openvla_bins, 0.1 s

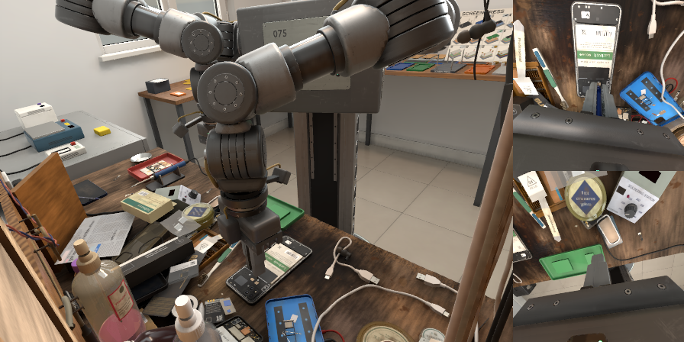R -70 5 721, 11 88 47, -68 -28 68, 0. L -2 158 517, 11 88 46, 54 33 -77, 8. Base. Camera 425, -11 -88 -47

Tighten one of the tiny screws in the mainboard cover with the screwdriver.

128 128 128 128 128 128 0 128 129 129 128 123 126 0 128 128 128
